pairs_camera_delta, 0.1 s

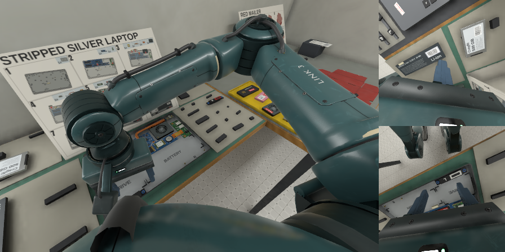R -129 135 350, 0 69 72, -90 31 -30, 71. L -462 122 287, 0 70 71, 4 -71 70, 0. Base. Head -20 46. Camera 401, 0 -70 -72

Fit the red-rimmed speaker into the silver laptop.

R: position x=+28 y=-34 z=+28 rotation rx=+0.0 ry=+13.9 rz=+14.3 | L: position x=+0 y=+0 z=+0 grip=+1 | base forward=+0 left=+0 turn_left=+0.0
